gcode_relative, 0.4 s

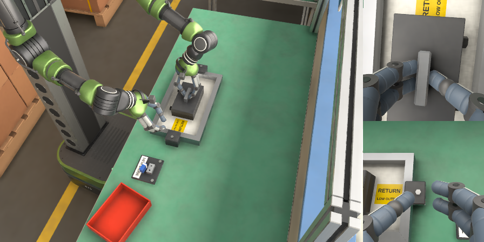R 566 -188 144, 60 15 -79, 24 -97 0, 20, tips 0 -19 146, 12 18 147, -12 18 147. L 564 28 74, 13 -29 -95, -99 -13 -9, 8, tips 0 12 145, 12 -13 146, -12 -13 146. Camera 987 -782 1114, -30 52 -80, 90 44 -5

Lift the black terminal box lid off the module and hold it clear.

T1 G91 G1 X0.0 Y0.0 Z0.0 A0.0 B0.0 C0.0 S20.3
T2 G91 G1 X0.0 Y0.0 Z13.1 A0.0 B0.0 C0.0 S0.0
